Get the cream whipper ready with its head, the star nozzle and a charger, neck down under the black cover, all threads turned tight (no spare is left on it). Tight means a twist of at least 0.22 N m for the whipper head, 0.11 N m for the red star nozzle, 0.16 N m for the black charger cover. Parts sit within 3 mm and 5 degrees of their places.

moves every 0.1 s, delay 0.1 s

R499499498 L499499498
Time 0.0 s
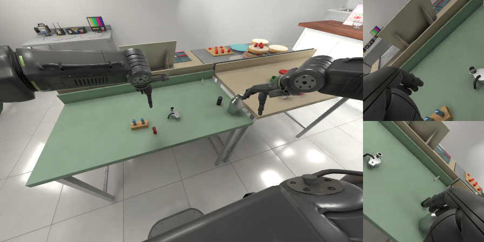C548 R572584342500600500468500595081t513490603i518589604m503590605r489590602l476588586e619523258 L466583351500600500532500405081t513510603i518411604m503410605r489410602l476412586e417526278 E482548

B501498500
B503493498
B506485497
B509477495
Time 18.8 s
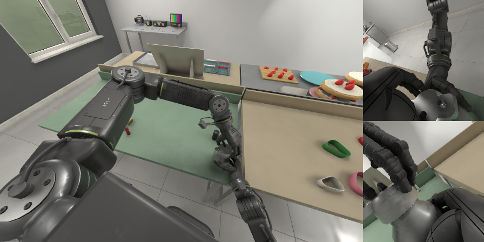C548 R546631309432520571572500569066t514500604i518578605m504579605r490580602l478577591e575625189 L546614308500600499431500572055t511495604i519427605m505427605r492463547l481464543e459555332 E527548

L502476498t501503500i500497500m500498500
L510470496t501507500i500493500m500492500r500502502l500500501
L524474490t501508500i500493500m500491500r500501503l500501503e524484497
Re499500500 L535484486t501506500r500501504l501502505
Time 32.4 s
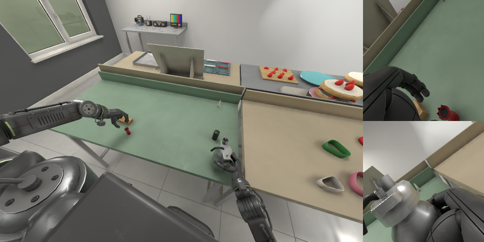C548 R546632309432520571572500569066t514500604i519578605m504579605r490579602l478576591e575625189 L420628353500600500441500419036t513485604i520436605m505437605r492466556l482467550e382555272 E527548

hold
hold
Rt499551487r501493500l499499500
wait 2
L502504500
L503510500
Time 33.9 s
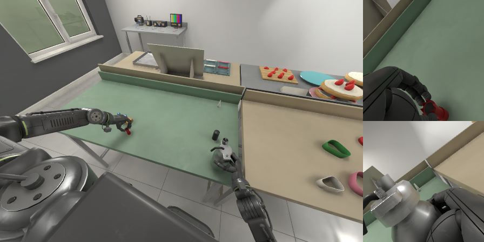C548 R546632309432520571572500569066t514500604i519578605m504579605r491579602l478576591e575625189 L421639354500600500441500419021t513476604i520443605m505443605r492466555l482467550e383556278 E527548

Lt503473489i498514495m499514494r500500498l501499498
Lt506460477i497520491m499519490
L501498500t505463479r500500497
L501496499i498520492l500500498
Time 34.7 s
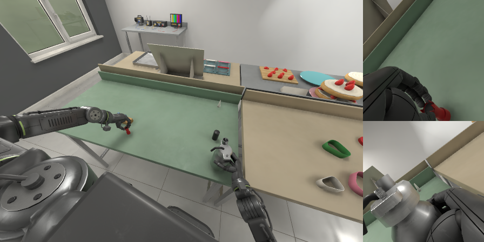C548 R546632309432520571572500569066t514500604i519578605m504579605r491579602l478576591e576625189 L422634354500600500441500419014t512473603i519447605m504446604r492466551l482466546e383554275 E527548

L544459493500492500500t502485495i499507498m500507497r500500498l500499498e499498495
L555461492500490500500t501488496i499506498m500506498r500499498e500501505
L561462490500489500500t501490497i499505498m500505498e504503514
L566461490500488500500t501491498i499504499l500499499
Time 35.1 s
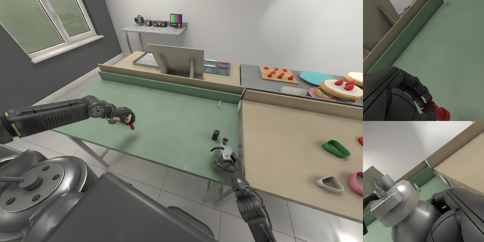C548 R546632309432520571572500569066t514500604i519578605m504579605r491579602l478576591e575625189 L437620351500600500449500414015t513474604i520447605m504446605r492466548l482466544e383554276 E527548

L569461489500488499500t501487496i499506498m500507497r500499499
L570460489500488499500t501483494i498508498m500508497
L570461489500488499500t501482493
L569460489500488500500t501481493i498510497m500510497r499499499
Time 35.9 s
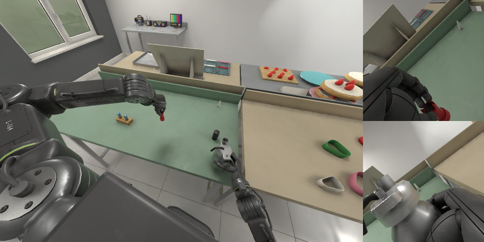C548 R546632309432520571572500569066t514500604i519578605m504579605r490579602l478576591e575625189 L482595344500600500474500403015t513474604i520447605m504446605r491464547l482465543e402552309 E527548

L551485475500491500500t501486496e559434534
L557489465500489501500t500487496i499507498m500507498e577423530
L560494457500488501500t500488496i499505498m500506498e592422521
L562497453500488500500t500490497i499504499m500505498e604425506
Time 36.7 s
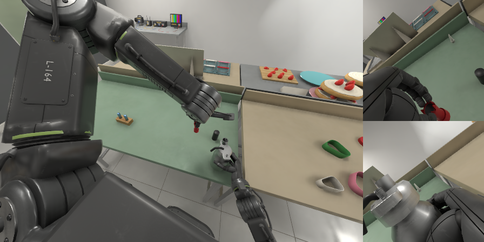C548 R546632309432520571572499569066t514500604i519578605m504579605r490579602l478576591e575625189 L521590320500600501500501400016t513475604i520447605m505446605r491464547l482465543e464506314 E527548

L556502454499489500500t502483494i499508497m499509496e579488462
L551505458499491500500m499509497e565507477
L539511468499493500500t501484495i499507498m500508497e549522493
L525515479499496499500t501483495m500508497e533525503
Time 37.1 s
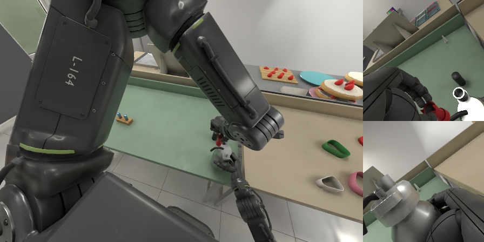C548 R546632309432520571572499569066t514500604i519578605m504579605r490579602l478576591e575625189 L540591305499600500513501401015t513474604i520447605m505446605r491464547l482465543e488505304 E527548

L512516490e518521507
L504512496t501485495e509514507
L500507499t501488496i499506498m500506498e503508504
Lt500491497i499505498m501505498
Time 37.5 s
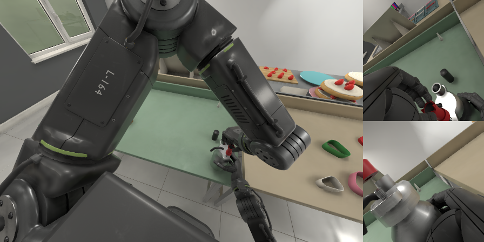C548 R546632309432520571572499569066t514500604i519578605m504579605r490579602l478576591e575625189 L545596301500600500515500401015t513474604i520447605m505446605r491464547l482465543e493510306 E527548

Lt500492498i499504499m501504499
hold
Lt501489497i499504499m500506498
Ri498472498r501492500 Lt501490497
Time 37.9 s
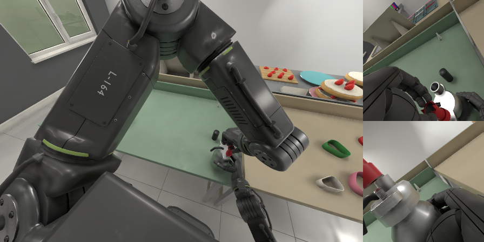C548 R546632309432520571572499569066t514500604i519578605m504579605r490579602l478576591e575625189 L545596301500600500515500401016t513475604i520447605m506446605r491464547l482465543e493510306 E527548

Lt500491497m500505498
L497500500t500492498i500503499
hold
Lt501490497i499504499
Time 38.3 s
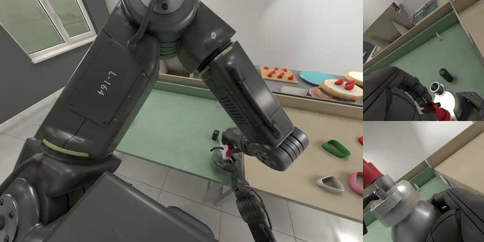C548 R546632309432520571572499569066t514500604i518578605m504579605r491579602l478576591e575625189 L545597301500600500515500401016t513475604i520447605m506446605r491464547l482465543e493510306 E527548

Lt501489497m499506498
hold
Li499505499
hold
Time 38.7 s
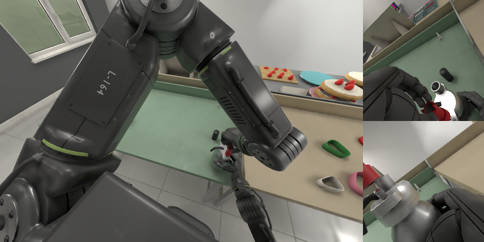C548 R546632309432520571572499569066t514500604i518578605m504579605r491579602l478576591e575625189 L545597301500600500515500401016t513475604i520446605m505446605r491464547l482465543e493510306 E527548

L499500499501499501500
L500501499t500491497i500504498m500505498
L501502499502500502500e508499493
L501504499502500503500t500492498i500503499e510499492
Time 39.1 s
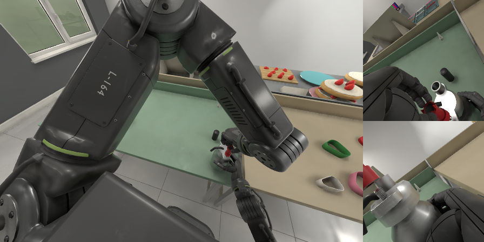C548 R546632309432520571572499569066t514500604i518578605m504579605r491579602l478576591e575625189 L545597301499600501516501401016t513475604i520447605m505446605r491464547l482465543e494510305 E527548

L501505499502500503500t500489497i499505499m500506498
L500507499t501483494i498508498m500508497
L500507499501500500500t501482494
L499507500t501484495m500509497
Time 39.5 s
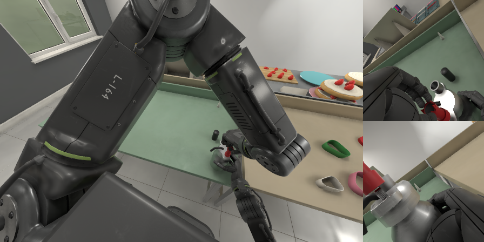C548 R546632309432520571572499569066t514500604i518578605m504579605r491579602l478576591e575625189 L545599301496600503516503401015t513474604i520447605m505446605r491464547l482465543e497511304 E527548

L499505500t501485495m500508497
Lt501487496i499507498m500507497
L499501500499505499500t501488497i499506499e494504508
L498501501497512497500t501489497i499505499m501506498e486506516
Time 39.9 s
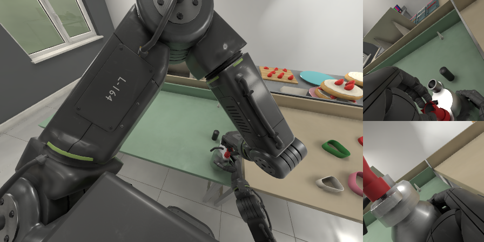C548 R546632309432520571572499569066t514500604i518578605m504579605r491579602l478576591e575625189 L545600301497600503516504401015t513474604i520447605m505446605r491464547l482465543e497512304 E527548

L498501501496527497500t500490497m501505498e477497515
L499501501497544498500t500491498i500504499e470488511
L499501500499557499500t499492498i500503499m500503499e460495520
L499501499500563500500e447516538
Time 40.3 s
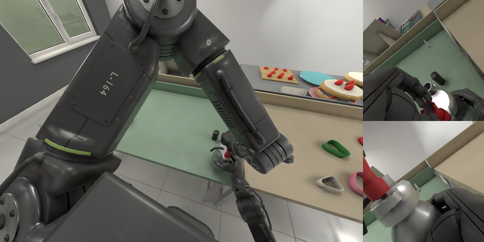C548 R546632309432520571572499569066t514500604i518578605m504579605r491579602l478576591e575625189 L545600301500600500481500402016t513476605i520448605m506447605r491464547l482465543e488510309 E527548

L498501500500565500500t499492498i500501500r500500501
L498501500500565499500t500492498l501501501
L499501500500565499500t500491497i499502499e451508518
L499502499500565500500t500491498
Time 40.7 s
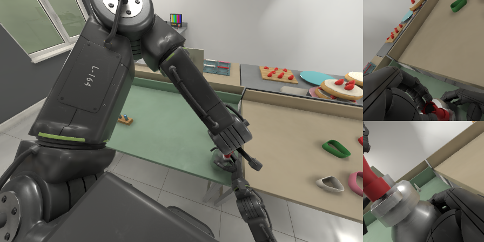C548 R546632309432520571572499569066t514500604i518578605m504579605r491579602l478576591e575625189 L545600301500600500418500442016t513475604i520447606m505446605r491464548l482465543e469516320 E527548

L499501500500554500500i499503499e486480490
L499501500499539499500t500487497i499505499m500506499e503473481
L500501499499527499500t500482494i499508498m500509497
L501501500500521499500t500483494m500508497l500500499
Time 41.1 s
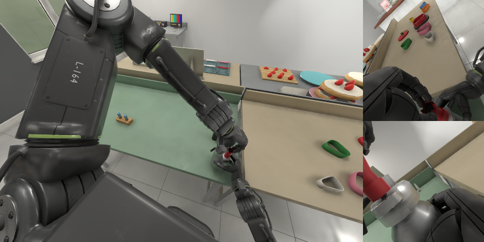C548 R546632309432520571572499569066t514500604i518578605m504579605r491579602l478576591e575625189 L545601301499600500400499499016t513474604i519447605m505446605r491464548l482466544e468508315 E527548

L501500500500519499500t500486495i500506498m500507497r500499499e533470463
L500500500500519499500t500489496i500504499m499505498l500499499e522484477
L499500500500521500500t500489497i500503499m499504499e510498494
L499500500500533501500e505509507
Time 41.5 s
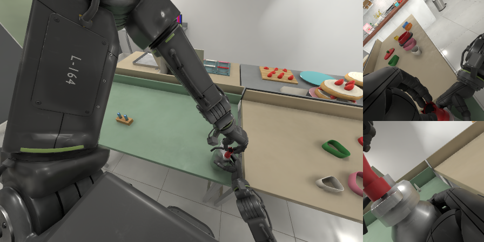C548 R546632309432520571572499570066t514500604i518578605m504579605r491579602l478576591e575625189 L545600301501600500402501522016t513475604i520448605m505447605r491464547l482465543e475500306 E527548

L499500500500547501500t500486496i499504499m500505499e505519517
L499501500500553501500m500505498e504527523
L498501501500549501500t499487496i499503499e504531525
L498501501501534500500t499488496m500504498
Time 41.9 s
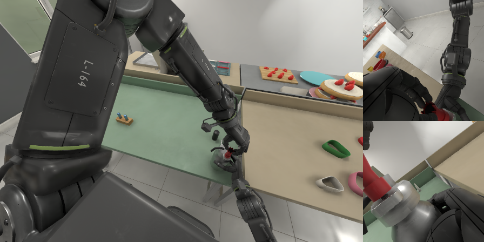C548 R546632309432520571572499570066t514500604i518578605m504579605r491579602l478576591e575625189 L545600300500600499426501568015t514476604i520448605m505447605r491464547l482465543e477508312 E527548

Lt499489497i500502500m500503499
Lt499488496i500503499m500504498
Lt499485496i499506499m500507498
Rr499492501l500501500 Lt499486496
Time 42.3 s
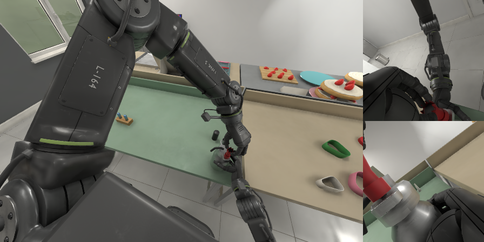C548 R546632309432520571572499569066t514500604i518578605m504579605r491579602l478576591e575625189 L545601301500600500443500582015t514475604i520447605m505446605r491464547l482465543e477511315 E527548

L500501500500499500500t499488497i499504499m500505499
L500502500500491500500t500496499i500501499m500502499e495501502
Rm499485499r500493500l499498501 L500502500500480500500t500501500i500499500m500499500
Rl499496501 L500502499500461500500t500501500i500498500
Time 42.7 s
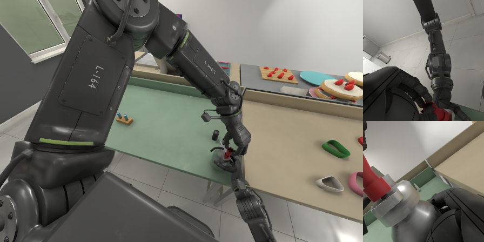C548 R546632309432520571572499569066t514500604i518578605m504579605r490579603l478577591e575625189 L545601301500600500436500576017t513476604i520447605m505446605r491464547l482465543e476510315 E527548

Rl499498501 L500502499500443500500t500502500i500498500m500498500
Rl500497501 L500501499500431500500t501502500i500497500m500497500
L499500500500426500500t501503500i500495500m500495500r500500501l500500501
L499499500500425500500t501503500i500495500r500502503l500501503e517477470
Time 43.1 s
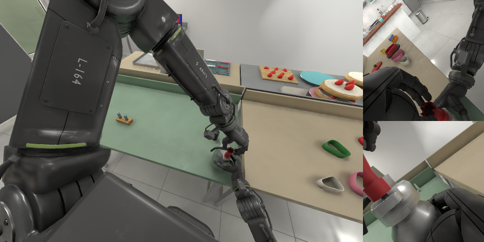C548 R546632309432520571572499570066t514500604i518578605m504579605r490579602l477576591e575625189 L546601300500600499401500514024t513480605i520443605m505443605r491464547l482465543e474502308 E527548

L499499501500425499500r500503504e520491482
L498500501501425500500r500501504l501502504e520510502
L497501501501425501500r500500503l500501502e521530520
L495501500500425502500r500500503e529539523
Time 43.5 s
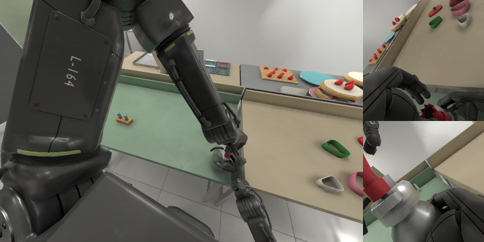C548 R546632309432520571572499569066t514500604i518578605m504579605r490579602l477576591e575625189 L546601301502600500427501432030t513482605i520440605m505440605r491466552l482467547e481503306 E527548

Rl502498501 L495501499499425502500l500500501e538535510
L497500498500425501500t500499500r500500502e543530499
L498500497500426501500t500497500i500502500m500502500r500500502l501501503e545514480
L498499497501434501500t500494500i500504500m500505500e540501470
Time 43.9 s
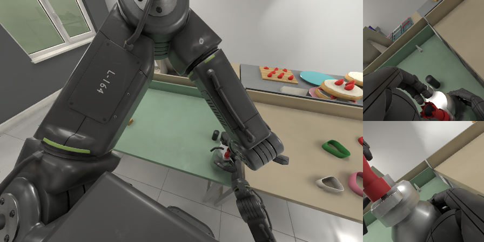C548 R546632309432520571572499569066t514500604i518578605m504579605r490579602l478576591e575625189 L545601301501600499507499400028t513481605i520440605m505441605r492466554l482467548e494513308 E527548

L499499498501446501500i500504500e532493466
L499499499501471500500t500495500i500504500m500505500
L499499500500497500500t500496499i500501500m500501499e502500497
L498500501500529500500t502482494i499508498m500508497r500500498l500499499e484506520
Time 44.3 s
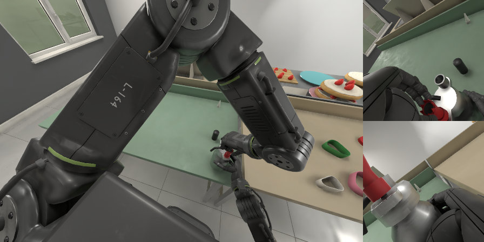C548 R546632309432520571572499569066t514500604i518578605m504579605r490579602l478576591e575625189 L545601301500600500549500413020t512477605i520444605m505445605r492466555l482468550e501511300 E527548

L498500501500553500500t504470486i498514495m500514493l501500498e470508533
L499500500500568499500t504468484i498516494m500515493r500500497e462496527
L499500500500574499500t503466483i497517493m499516492l501500498
L499500499500576500500t503468485i497516494m499515493r500500498l500500498e443509537
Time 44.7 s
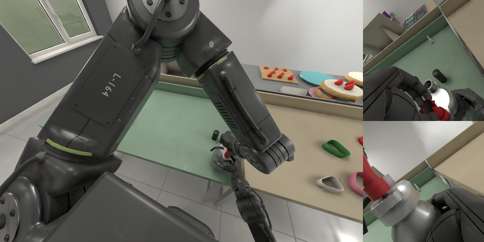C548 R546632309432520571572499569066t514500604i518579605m504579605r490579602l478576591e575625189 L545601301500600500482500402015t513474604i520446605m505447604r492466553l483467548e490511309 E527548

L499500499500576500500t503471487i498515495m500513495r500500498l500500498e434522544
L499500500500575500500t502474489i499513496m501511496r500500498l500500498
Rt498551487r500492500 L499501500500574499500t501479492i499510497m500509497r500500498e445509520
L499500499500562499500t500483494i498507498m500507498r500500498l500499498
